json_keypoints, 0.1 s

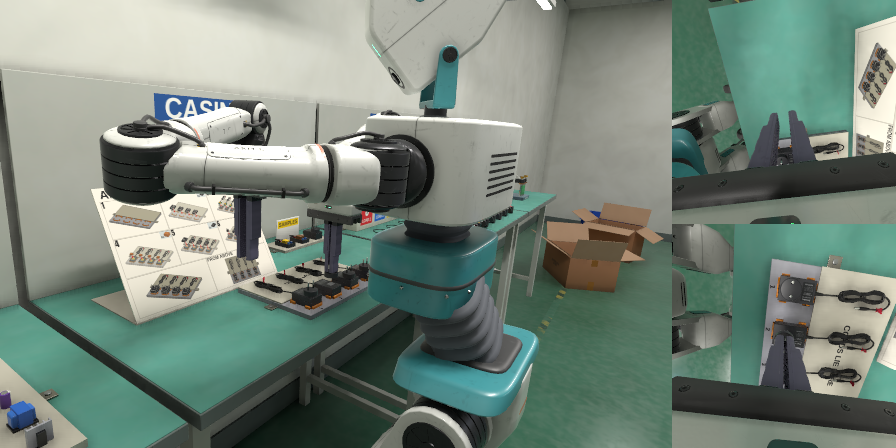R 312 -28 885, 0 0 -100, 100 0 0, 3. L 340 220 970, 0 0 -100, 100 0 0, 16. Base. Camera -264 782 1227, 56 -80 -23, -81 -58 5
{"right": {"points": [311.7, -28.7, 1005.0, 300.2, -28.3, 885.0, 323.2, -28.2, 885.0]}, "left": {"points": [340.0, 220.0, 1090.3, 358.3, 219.6, 970.3, 322.3, 219.5, 970.2]}, "base": [0.0, 0.0, 0.000]}

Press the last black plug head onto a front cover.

{"right": {"points": [310.9, -27.6, 991.0, 300.9, -27.1, 871.0, 320.9, -27.1, 871.0]}, "left": {"points": [340.5, 220.0, 1089.9, 358.7, 219.6, 969.9, 322.7, 219.5, 969.9]}, "base": [0.2, 0.0, 0.000]}
